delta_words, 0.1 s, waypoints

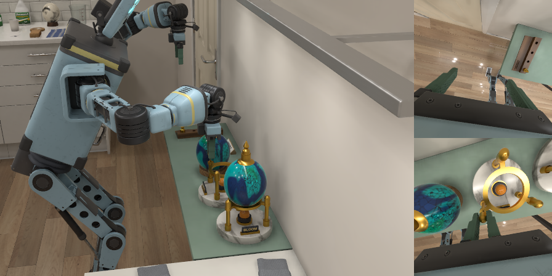R 7 759 1567, -1 100 0, 17 0 -99, 16. L -132 616 2271, 0 100 0, 17 0 -99, 110. Base. Camera 1694, 0 41 91, 100 1 0

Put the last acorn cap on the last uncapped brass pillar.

R down 6 tipaway 0 close 16 L left 1 B501500500
